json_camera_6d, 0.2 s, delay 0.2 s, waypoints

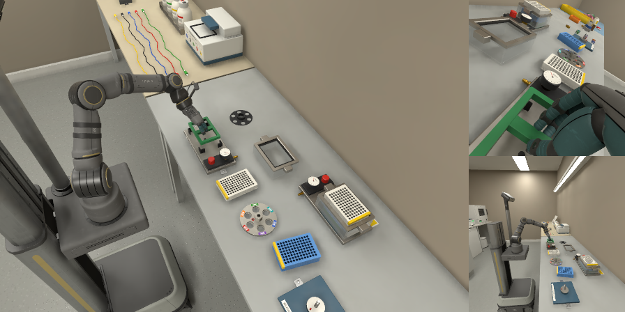R -122 -107 1291, 27 53 81, 47 66 -59, 11, tips 13 26 104, 18 49 105, 4 49 106. Base. Camera 1820, 1 -66 -75
{"arm": {"position": [-0.122, -0.107, 1.291], "rotation": [0.844, -0.531, 0.071, 0.466, 0.661, -0.588], "gripper": 0.011, "thumb": [0.013, 0.026, 0.104], "index": [0.018, 0.049, 0.105], "middle": [0.004, 0.049, 0.106]}, "base": [0.000, 0.000, 0.000]}

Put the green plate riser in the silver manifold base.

{"arm": {"position": [-0.121, -0.099, 1.300], "rotation": [0.842, -0.534, 0.075, 0.470, 0.658, -0.588], "gripper": 0.000, "thumb": [0.015, 0.045, 0.097], "index": [0.017, 0.036, 0.100], "middle": [0.004, 0.041, 0.102]}, "base": [0.000, 0.000, 0.000]}
